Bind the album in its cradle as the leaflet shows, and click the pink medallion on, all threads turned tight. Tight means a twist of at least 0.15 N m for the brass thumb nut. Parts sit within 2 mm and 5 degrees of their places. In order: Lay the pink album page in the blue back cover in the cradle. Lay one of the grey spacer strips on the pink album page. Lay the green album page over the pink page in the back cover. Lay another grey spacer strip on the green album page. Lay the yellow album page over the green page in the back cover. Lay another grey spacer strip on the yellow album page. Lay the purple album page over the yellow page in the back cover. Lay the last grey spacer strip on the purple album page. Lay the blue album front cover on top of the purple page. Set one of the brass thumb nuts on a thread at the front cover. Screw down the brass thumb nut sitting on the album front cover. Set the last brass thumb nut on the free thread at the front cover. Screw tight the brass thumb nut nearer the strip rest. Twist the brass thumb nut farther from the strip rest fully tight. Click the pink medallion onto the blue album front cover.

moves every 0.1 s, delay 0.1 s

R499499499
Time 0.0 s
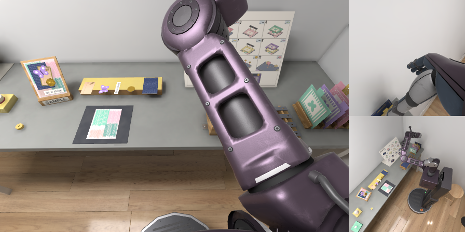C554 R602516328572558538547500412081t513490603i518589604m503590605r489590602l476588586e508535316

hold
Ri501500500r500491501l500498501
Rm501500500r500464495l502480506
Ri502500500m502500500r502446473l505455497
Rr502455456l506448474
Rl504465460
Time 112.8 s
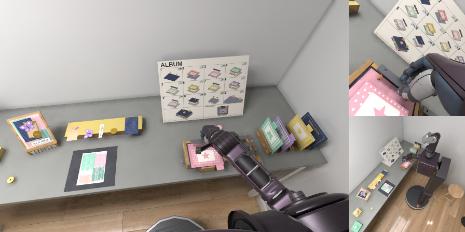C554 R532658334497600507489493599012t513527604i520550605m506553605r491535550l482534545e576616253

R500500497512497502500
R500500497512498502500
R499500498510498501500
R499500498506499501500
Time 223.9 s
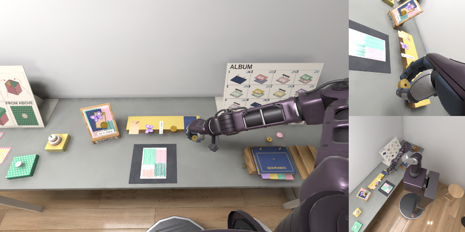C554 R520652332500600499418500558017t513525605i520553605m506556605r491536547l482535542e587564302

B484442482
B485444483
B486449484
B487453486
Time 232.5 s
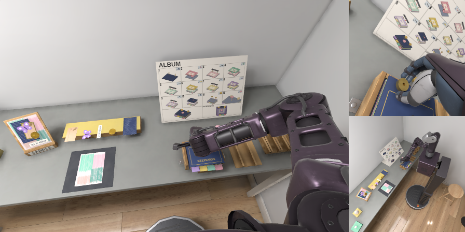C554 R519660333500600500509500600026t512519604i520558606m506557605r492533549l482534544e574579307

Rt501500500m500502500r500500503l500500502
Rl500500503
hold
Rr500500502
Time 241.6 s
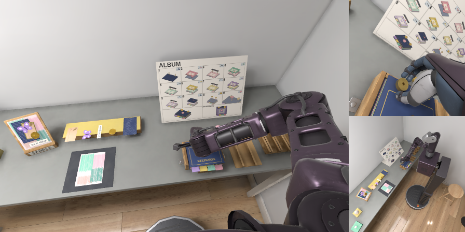C554 R520660332500600500509500600028t512519604i520559605m505559605r492533552l482532548e574578307

hold
R499500500500488500500
R499500500500466500500
R500500499500449500500
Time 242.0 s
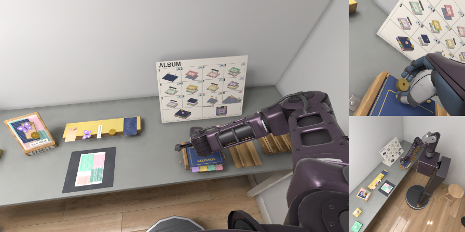C554 R520660333500600500497500600028t512519604i520560605m505559605r492534555l482532549e575577307

R500499499500442500500r500500501
R500499499500441500500
R499499499500441500500
R498499500500441501500
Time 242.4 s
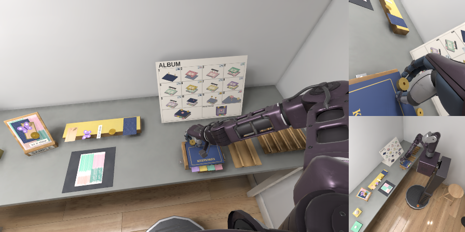C554 R519660333501600500425500566028t512519604i520560605m505559605r492534556l482532549e582569306

R498499500500442500500
R499499500500442500500e471494518
R499499500499442500500e477509510
R501500498499441499500e477520507
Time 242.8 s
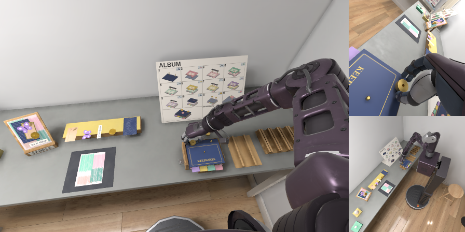C554 R519660333499600501401499489028t512519604i520560605m505559605r492534556l482532549e573562313

R501500498500441499500e475524505
R501500498500442499500t500505500i500495500m500496500
R500500499500443499500
R498499499500455499500i500495500m500496500
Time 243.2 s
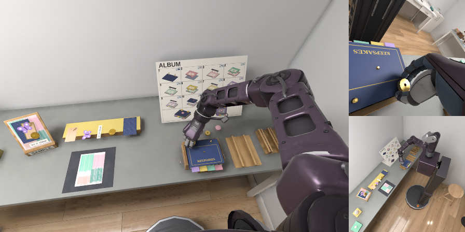C554 R520660333500600500442500418024t512521604i520558605m505558605r492534556l482532549e562570316

R498499498499476499500t500504500i500496500m500501500
R499499498500506500500t500503499i500499499m500499499r500500499
R500500498500534500500t500508498i499497499m500497499r500500498l501501499
R500500498500552500500t501511497i499496499m500495499r500500497l501501498
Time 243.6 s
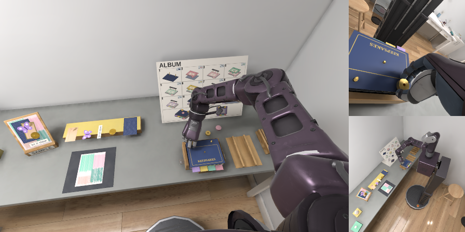C554 R520660332500600500459500409020t513523604i520554605m505556605r492534555l482532549e555571318

R499500498500558500500i499496499
R499499499501559500500t502510497i500495499m500494498r500500498l500500498
R499499499501559500500t502510497r500500498l500500498
R499500499500559501500r499500498
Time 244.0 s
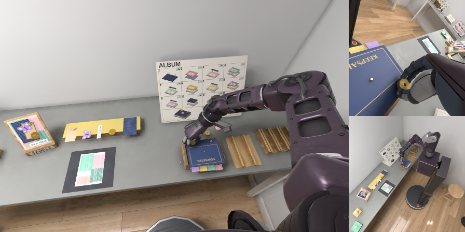C554 R520660333501600500406501467017t512525604i520554605m506556605r492534552l482533547e570568313

R498499499500560501500r499500498l500500498
R498499500500560501500
R498499500501559501500r500500498l500501498e501497500
R499499500501558500500e509517491
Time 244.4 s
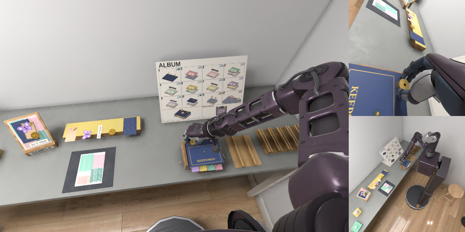C554 R519660333499600500419499559018t512523604i520552605m506555604r491534550l482534545e576562311

R500500499500558499500t503512497i499497499r500501498l500501498e511533485
R501500499499558499500
R501499499500558499500
R500499500501545499500t501505498i499498499m500497499
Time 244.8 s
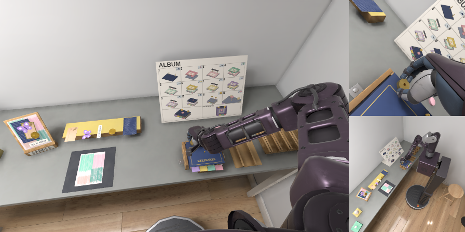C554 R519660333499600499478501598017t513525604i520554605m506556605r492534548l482535543e578572307

R499499500501524499500t499499500i500499500m500499500r500499501l500500501
Rt499497500i500501500m500502500
R500499499t499496500i500503500m500504500
Ri500503500
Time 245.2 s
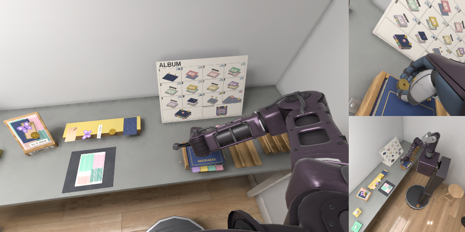C554 R520660333500600500510500600021t513522604i520555605m506557605r492534549l481535544e574578308

Rm500501500
hold
Ri500502500r500500501l500500501
Rm500501500r500500502l501499503
Rr500501504l500500503
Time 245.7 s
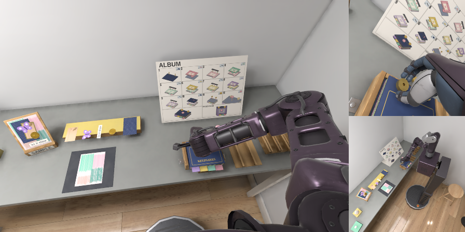C554 R520660333500600500510500600026t512520604i520558605m506559605r492533550l481534545e574578308

Ri500501500l501499504
Rr500500503
Rl501499502
R499500499500487500500r500500502l500500501
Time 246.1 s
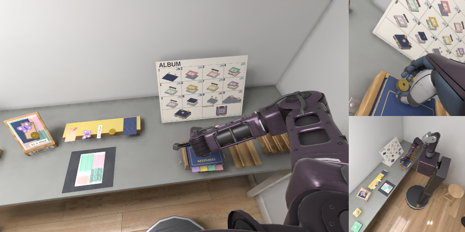C554 R520660333500600500509500600027t512520604i520559605m506560605r492534554l482533549e574578308

R499500500500465500500l500500501e518483496
R500500499499449500500
R500499499499443500500r500500501
R500499499500441501500
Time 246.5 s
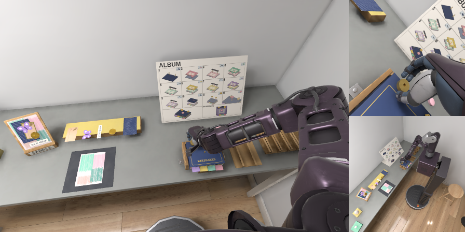C554 R520660332501600499459501591027t512520604i520559605m506560605r492534555l482533550e579573306

R499499500500441501500
R499499500500441501500
R499499500500441500500
R499498500500441500500e474495516
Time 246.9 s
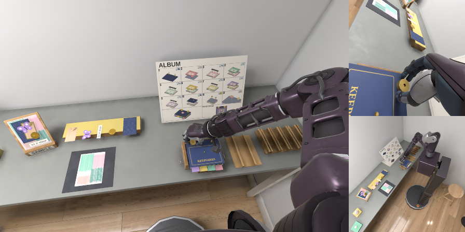C554 R519660332500600500405500530027t512520604i520559605m506560605r492534556l482533550e578564309

R499498500500441500500e479509509
R500500499500441499500e478520506
R501501499500442499500t501500500e472522507
R500500499500442499500t501504500i500495500m499496500e466520508
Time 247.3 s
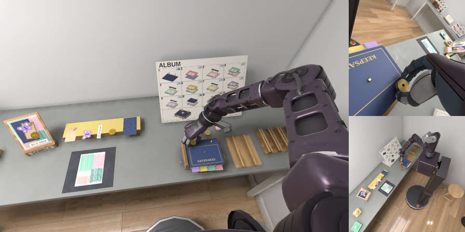C554 R520660333500600500420500439028t512519604i520559605m506560605r492534556l482533550e565568315

R499499499500443500500
R498499499499455500500m500496500
R498499498499476499500t500503500i500497500m500496500
R499500498500505499500t500499500i499499500m500501500
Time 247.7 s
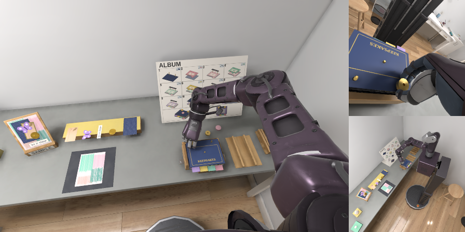C554 R520660332500600499468499405021t513522604i520556605m505556605r492534556l482533550e555572317

R500500499501534500500t500504499i499497499m500499499r500500499
R500500499501552500500t500509498i499496499m500498499r500500497l500500498
R500500498500558500500t501511497i499494498m500496498
R498499499500560501500l501500498
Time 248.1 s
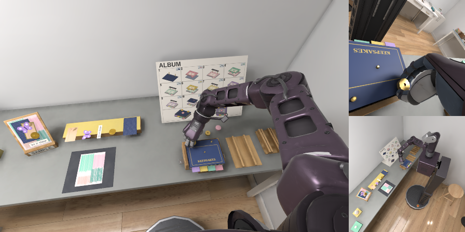C554 R520661332501600500421501439018t512524604i520554605m505555604r492534553l482533548e567570314

R498499499500560501500i499494499m500494499r500500498l501501498
R498499499500559500500t502509498r500500498
R497498499500558500500i499495499r500500498l500500498
R497498500500558501500r500500498l500500498e498483505
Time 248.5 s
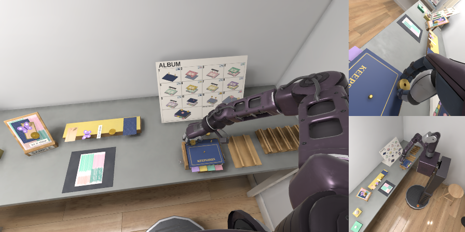C554 R519660332500600500400501509018t512524604i520553605m505555605r492534552l483534547e577566310

R498499501501559501500t503510498r500500498e501497500
R501500500501558499500e509516491
R501500499500558499500t503512497i500497499r500501498l500500498e511532485
R501500499500558499500e502538487
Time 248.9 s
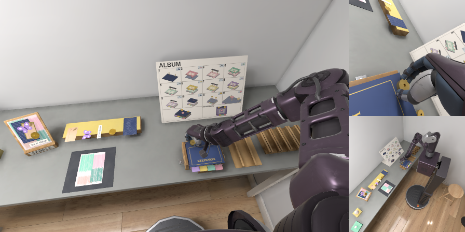C554 R519660333499600500440500580018t513523604i520552605m505554605r492534550l482534545e578565309

R501500500500559499500
R500499499500546499500t500505499i499497499m500497499
R499499499500523499500t499499500i499499500m500499500r500499501l500500501
R499499499501506500500t499497500i499501500m500502500
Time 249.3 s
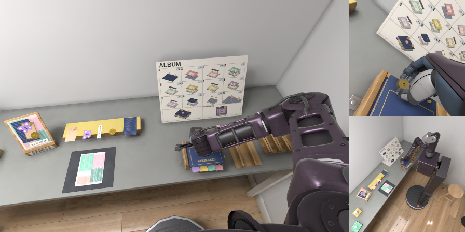C554 R520660332500600499507501600018t513524604i520554605m506555605r492535548l482534543e576578306

Rt500495500i500503500m500504500
Ri500503500
Rt500498500
hold
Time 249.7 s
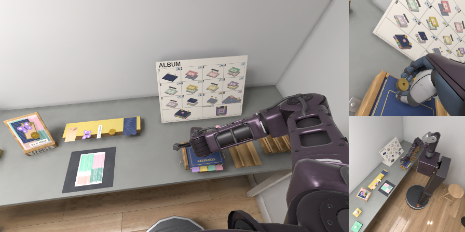C554 R520660332500600500509500600026t513519604i520557606m506559605r492534549l482534544e574579307

Ri500502500r500500501l500500501
Rr500500503l500500502
Ri500502500r500500503l500500503
Rr500499503
Rr500500502l500500502
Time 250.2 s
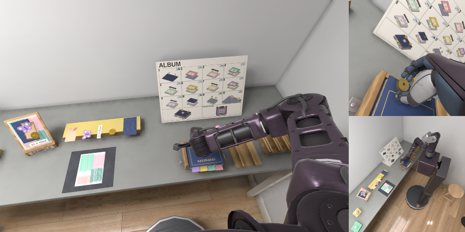C554 R520660332500600500509500600028t513519604i520559606m506559605r492534552l482534547e574579307

Rr500500502
R499500500500488500500r500501502l501499503
R499500500500466500500r500500502e516483497
R500499500500448500500l500500501
R501499499500442500500l500500501
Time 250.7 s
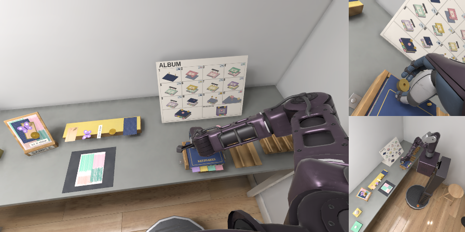C554 R520660333500600500488500599028t513519604i520559606m506559605r492534555l482533550e577576306

R500500499500441500500
R499499499500441500500
R498499500500441500500
R498499500500441500500
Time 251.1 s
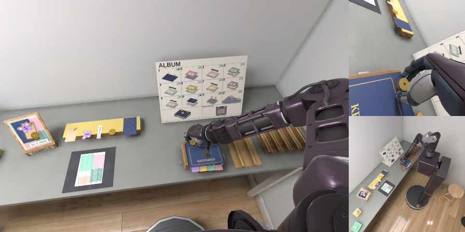C554 R519661333500600500419500558028t513519604i520559606m506559605r492533555l482533551e580567307

R499498500500442500500e473494517
R499498500499441500500e476508511
R500500499499441499500e478519506
R500500498500441499500e475524505
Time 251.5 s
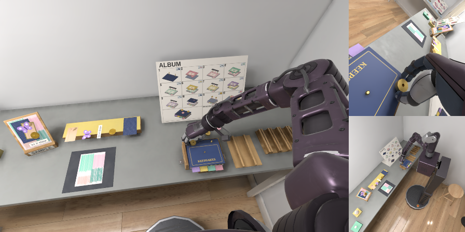C554 R519660333499600501402500478028t513519604i520559606m506559605r492533555l482533551e571563314

R501500498500443499500t500504500i500494500m500494500
R500500498499443499500
R498499499499454500500t500504501i500494500
R498499499499477500500t500504500i500498499m500500499
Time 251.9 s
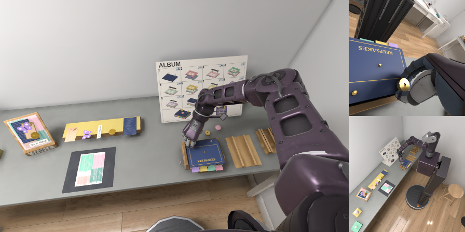C554 R520660333500600500451500413022t513522604i520556606m506556606r492533555l482533551e557571317

R500500499500506500500t500501500i500497499m500498499l500500499
R501500498500534500500t500505498i499494498m500496498r500500499
R500500498500552499500t501509497i499492498m499493498r500500497l500500498
R500500499500558499500t502511497l501500498
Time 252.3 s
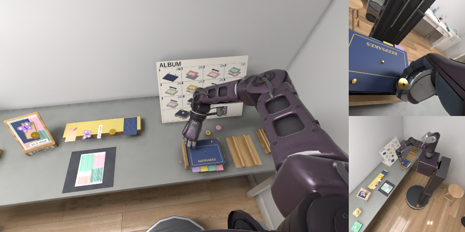C554 R520660333500600500451500413019t512522605i520554605m506554605r492533555l482533550e558571317

R499499499501559500500t503511497
R499499499501559500500r500500498l501500498
R499499499500559501500r500500498
R498499499500560501500r500500498l500500498
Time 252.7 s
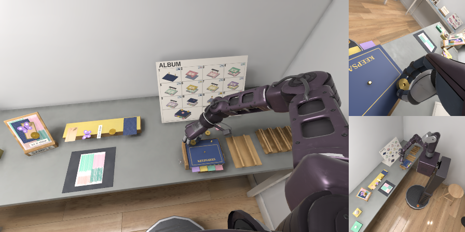C554 R520661333501600500403501477017t511524604i520554605m505553605r492533552l483533548e574567311

R498498499500560501500
R498498499500559501500t504511497r500500498l500500498e501497500
R499499499500559500500e510517490
R501500498500559499500e513534483
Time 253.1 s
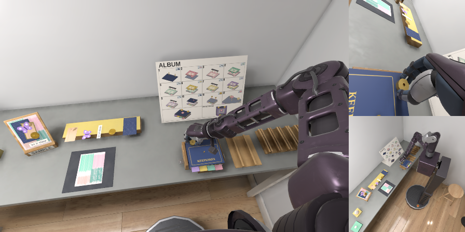C554 R519660333499600500418499557017t512522604i520553605m505552605r492533550l482533546e576562311

R501499498500558499500m500497499r499501498l500501498
R501499498500559499500
R499499498500547499500t501506499i499497499m500498499r500501500l500500499
R498499498500525500500t499500500i500499500m500499500r501499501l500499501
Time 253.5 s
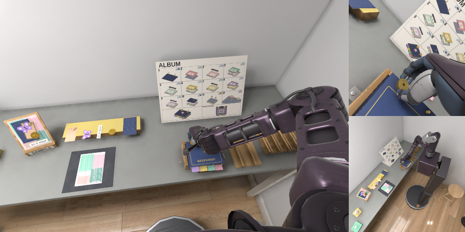C554 R520660333500600500488500599017t513523604i520553605m505552605r492534548l482534544e576575307

Rt499497500i500502500m500502500
Rt500496500i500504500m500504500
hold
Rt501499500i500504500m500504500r500500501
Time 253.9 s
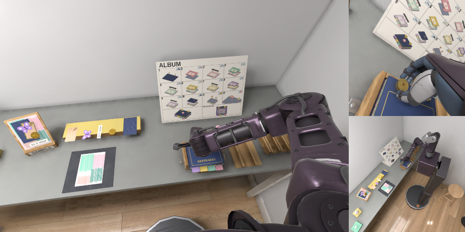C554 R520660333500600500510500600022t512520604i520555605m505554605r493533549l482533545e574579307

Rm500503500r499500502l500500502
Rm500503500r499501504l500500503
hold
Rr500500502
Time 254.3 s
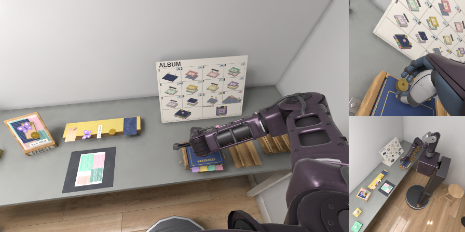C554 R520660333500600500510500600027t513519604i520559605m505559605r492533551l482533546e574579307

Rr500500502l500500501
Rl500500501
Rr500500502l500500501
R499499499500487500500l501500501
R499500500500465500500l501500501e516483497
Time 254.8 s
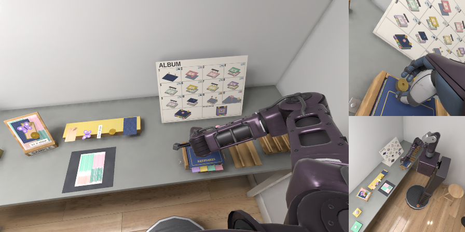C554 R520660333500600500508500600028t513519604i520559605m505560605r492533555l482533549e574579307

R500500499500449500500l500500501
R501500499500443500500l500500501
R500499499500441500500
R499499499500441500500
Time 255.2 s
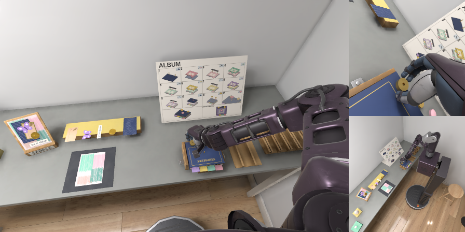C554 R520661333500600500441500581028t513519604i520559605m505560605r492533555l482533550e581571306

R498499499500441501500
R499499500500441500500
R499499500500441500500e474494516
R499499500499442500500e477508510
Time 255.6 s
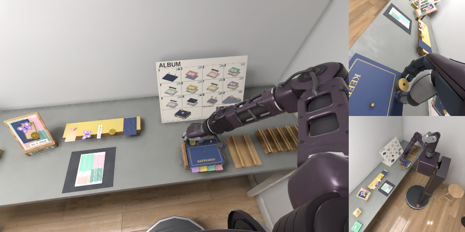C554 R519660333500600501400500510028t513519604i520559605m505560605r492533555l482533550e576562311

R500500498499441499500e477521507
R500500498500442499500e475524505
R501500498500442499500t500504500i499495500m501495500
R500500498500442499500
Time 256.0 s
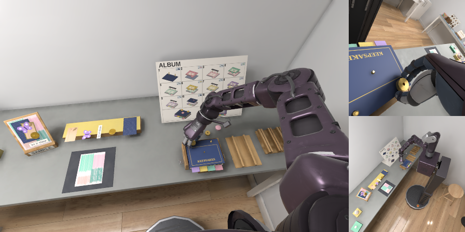C554 R520660333500600501427500432028t513519604i520559605m505560605r492533555l482533550e566568315

R498499499499454499500t500504500i500495500m500495500
R498499499499476499500t500503500i500496500m500501500
R499499498500506500500t500501500i500498500m500499500
R500500498501534500500t500505499i499497499m500497499l500500499
